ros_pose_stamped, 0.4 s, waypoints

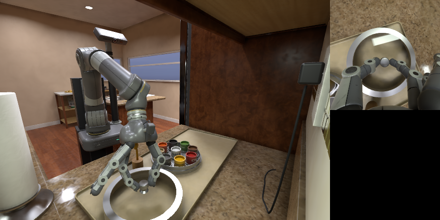R 734 -40 74, 42 -17 -89, -18 -98 10, 24, tips 0 -25 176, 30 124 157, 0 22 178, -30 122 159. Camera 1065 -210 371, -77 59 -24, 61 79 -1
pose: {position: {x: 0.7341, y: -0.0401, z: 0.0743}, orientation: {x: 0.970, y: -0.074, z: 0.222, w: 0.071}}
gripper: {position: 0.0239}
thumb: {thumb_x: 0.0000, thumb_y: -0.0254, thumb_z: 0.1759}
index: {index_x: 0.0303, index_y: 0.1237, index_z: 0.1573}
middle: {middle_x: 0.0000, middle_y: 0.0219, middle_z: 0.1780}
ring: {ring_x: -0.0303, ring_y: 0.1222, ring_z: 0.1593}

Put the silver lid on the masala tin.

pose: {position: {x: 0.7334, y: -0.0400, z: 0.0712}, orientation: {x: 0.969, y: -0.075, z: 0.223, w: 0.071}}
gripper: {position: 0.0063}
thumb: {thumb_x: 0.0000, thumb_y: -0.0128, thumb_z: 0.1711}
index: {index_x: 0.0303, index_y: 0.1182, index_z: 0.1623}
middle: {middle_x: 0.0000, middle_y: 0.0021, middle_z: 0.1700}
ring: {ring_x: -0.0303, ring_y: 0.1154, ring_z: 0.1641}
